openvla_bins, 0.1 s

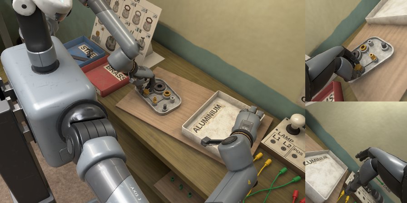R 293 87 1000, 29 29 91, 38 -91 17, 96, tips 17 -13 122, 29 106 123, 6 107 125, -18 107 121. L -32 -50 1321, -3 69 72, -83 39 -40, 17, tips 17 -32 123, 25 -67 125, 6 -62 124, -13 -42 57. Camera 969, 2 -70 -72

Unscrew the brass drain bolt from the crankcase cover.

128 128 128 128 128 128 255 128 128 128 128 128 128 128 128 128 128 128 128 128 128 128 128 106 105 2 128 127 128 127 129 127 128 128 128 128 128 128
